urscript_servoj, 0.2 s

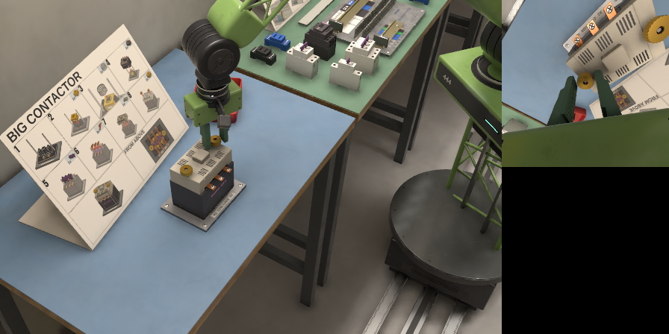R joints -6 40 93 0 47 -97, 900 96 127, 0 0 -100, 97 23 0, 32. Torso joints 629. Base. Camera 1154 1017 1024, -24 -66 -71, -94 34 1
servoj([-0.1134, 0.6954, 1.6288, 0.0031, 0.8159, -1.6904])
rq_move(177)
set_torso([0.629])
set_base([0.000, 0.000, 0.0000])

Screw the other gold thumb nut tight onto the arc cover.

servoj([-0.1132, 0.6951, 1.6272, 0.0035, 0.8189, -2.0485])
set_base([0.000, 0.000, 0.0003])
